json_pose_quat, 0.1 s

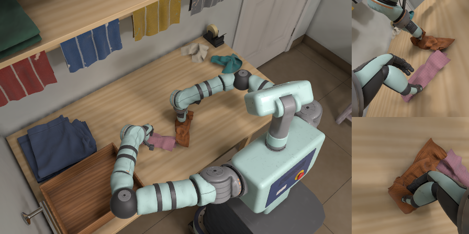R 518 23 849, 45 -58 -68, -42 54 -73, 3, tips 13 28 105, 18 44 105, 6 44 104. L 474 266 912, 0 0 -100, -56 83 0, 37, tips 13 -14 104, 18 -64 105, 3 -64 105. Base. Camera -114 575 2052, 44 -35 -83, -60 -80 2
{"right": {"position": [0.518, 0.023, 0.849], "rotation": [0.131, -0.300, 0.866, -0.378], "gripper": 0.003, "thumb": [0.013, 0.028, 0.105], "index": [0.018, 0.044, 0.105], "middle": [0.006, 0.044, 0.104]}, "left": {"position": [0.474, 0.266, 0.912], "rotation": [0.000, -0.291, 0.957, 0.000], "gripper": 0.037, "thumb": [0.013, -0.014, 0.104], "index": [0.018, -0.064, 0.105], "middle": [0.003, -0.064, 0.105]}, "base": [0.000, 0.000, 0.000]}

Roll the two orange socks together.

{"right": {"position": [0.509, 0.033, 0.842], "rotation": [0.148, -0.325, 0.850, -0.388], "gripper": 0.000, "thumb": [0.017, 0.063, 0.086], "index": [0.016, 0.024, 0.093], "middle": [0.004, 0.034, 0.099]}, "left": {"index": [0.017, -0.064, 0.105]}}
